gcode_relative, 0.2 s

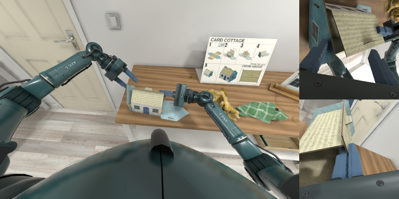R 503 -27 123, 25 96 -12, 69 -9 72, 1. L 516 136 164, -10 -70 -71, -10 -70 70, 70. Base. Head 4 49. Camera 107 6 524, 65 5 -76, 8 -100 0

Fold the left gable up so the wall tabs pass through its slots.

T1 G91 G1 X0.0 Y0.0 Z0.0 A0.0 B0.0 C0.0 S0.3
T2 G91 G1 X-2.7 Y-14.6 Z2.3 A-0.5 B0.0 C0.5 S70.2
